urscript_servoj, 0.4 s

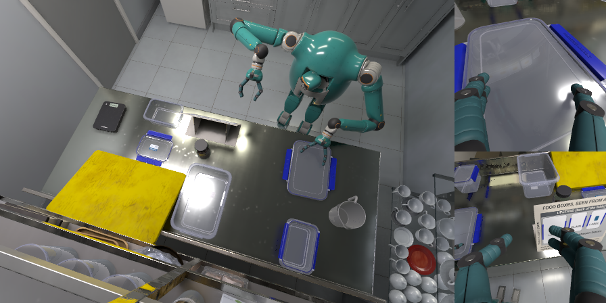R joints 64 93 -27 132 77 -72 143, 468 -274 1162, 73 13 -68, 17 -99 0, 59, tips 0 -39 145, 12 38 147, -12 38 147. L joints 22 44 -31 129 5 -75 139, 480 209 872, 79 -3 -61, -7 -100 -5, 126, tips 0 77 145, 12 -74 147, -12 -75 146. Torso joints 479. Base. Camera 1138 38 2246, -29 -21 -93, -52 86 -4
servoj([1.1246, 1.6314, -0.4677, 2.2965, 1.3470, -1.2540, 2.4872]) # right
rq_move(135) # right
set_thumb([0.000, -0.039, 0.145]) # right
set_index([0.012, 0.038, 0.147]) # right
set_middle([-0.012, 0.038, 0.147]) # right
servoj([0.3874, 0.7614, -0.5432, 2.2490, 0.0788, -1.3162, 2.4268]) # left
rq_move(0) # left
set_thumb([0.000, 0.077, 0.145]) # left
set_index([0.012, -0.074, 0.147]) # left
set_middle([-0.012, -0.075, 0.146]) # left
set_torso([0.479])
set_base([0.000, 0.000, 0.0000])

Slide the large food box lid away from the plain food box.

servoj([1.1237, 1.6328, -0.4671, 2.2964, 1.3477, -1.2524, 2.4867]) # right
rq_move(134) # right
set_thumb([0.000, -0.038, 0.145]) # right
set_middle([-0.012, 0.037, 0.147]) # right
servoj([0.4446, 0.7831, -0.5180, 2.2891, 0.1532, -1.4155, 2.4243]) # left
set_thumb([0.000, 0.076, 0.145]) # left
set_middle([-0.012, -0.080, 0.144]) # left
